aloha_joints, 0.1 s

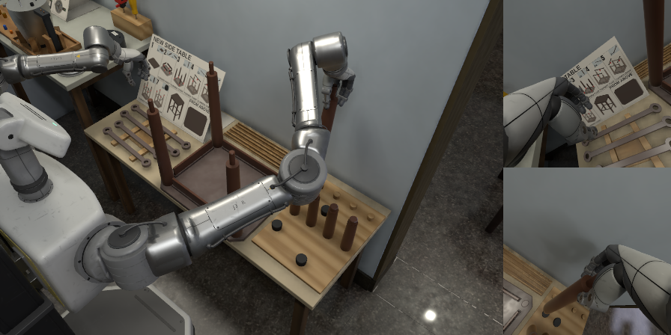R joints 86 47 -55 69 70 -86 38, 817 -252 413, -14 -1 -99, 99 0 -14, 29, tips 15 27 134, 25 71 136, 6 72 136, -11 65 132. L joints 44 84 -41 114 64 -63 46, 645 438 272, 0 0 -100, -100 0 0, 36, tips 14 -24 134, 25 -77 135, 6 -76 135, -11 -77 132. Torso joints 517. Base. Camera -103 -698 1218, 52 42 -74, 63 -78 0
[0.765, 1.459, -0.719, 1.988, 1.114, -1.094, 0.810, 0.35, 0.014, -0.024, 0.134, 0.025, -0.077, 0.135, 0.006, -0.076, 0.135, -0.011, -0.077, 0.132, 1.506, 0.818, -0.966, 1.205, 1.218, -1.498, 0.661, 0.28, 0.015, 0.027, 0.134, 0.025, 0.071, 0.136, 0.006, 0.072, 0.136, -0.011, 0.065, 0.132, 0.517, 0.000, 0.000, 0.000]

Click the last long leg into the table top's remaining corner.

[0.763, 1.459, -0.719, 1.988, 1.114, -1.092, 0.810, 0.34, 0.014, -0.025, 0.134, 0.025, -0.076, 0.135, 0.006, -0.077, 0.135, -0.011, -0.076, 0.132, 1.547, 0.714, -0.972, 1.157, 1.226, -1.534, 0.681, 0.14, 0.018, 0.064, 0.120, 0.022, 0.048, 0.127, 0.006, 0.059, 0.130, -0.011, 0.065, 0.132, 0.517, 0.000, 0.000, 0.000]
